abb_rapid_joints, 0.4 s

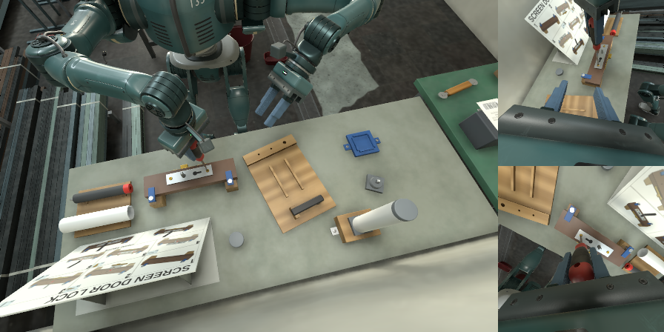R joints 104 2 -89 66 -77 97 9, 497 39 227, 0 1 -100, 82 -57 0, 33. L joints 96 82 -78 125 -73 53 -38, 435 221 270, 49 -60 -63, -87 -31 -38, 50. Torso joints 321. Base. Camera 765 180 740, -39 -1 -92, 5 100 -3
T_ROB_R: MoveAbsJ [104.5,2.4,-89.3,65.9,-77.3,96.6,9.3], vmax, fine, tool0;
T_ROB_R: g_MoveTo 32.9;
T_ROB_L: MoveAbsJ [95.7,82.3,-78.3,124.8,-72.6,53.3,-37.8], vmax, fine, tool0;
T_ROB_L: g_MoveTo 49.8;
Set_torso [321.1];
Set_base [0.0,0.0,0.0];

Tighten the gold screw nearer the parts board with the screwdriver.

T_ROB_R: MoveAbsJ [105.1,2.3,-90.8,66.1,-76.6,95.7,32.3], vmax, fine, tool0;
T_ROB_R: g_MoveTo 0.2;
T_ROB_L: MoveAbsJ [95.7,82.2,-78.3,124.7,-72.6,53.3,-37.8], vmax, fine, tool0;
